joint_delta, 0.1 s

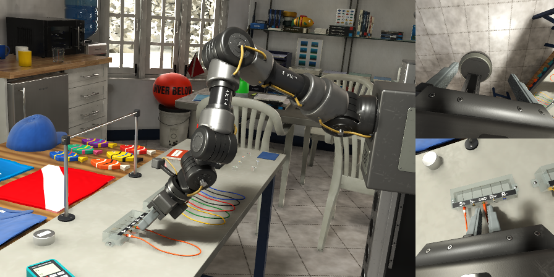R joints -43 130 -8 106 -55 -13 46, 354 -712 34, -9 -61 -78, -99 15 0, 14. L joints 152 -14 -137 81 -25 68 -159, 484 -43 322, 0 0 -100, 0 -100 0, 110. Torso joints 617. Camera 1432 -368 565, -95 -18 -26, -20 98 7

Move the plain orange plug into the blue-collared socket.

R492490497489511491486500
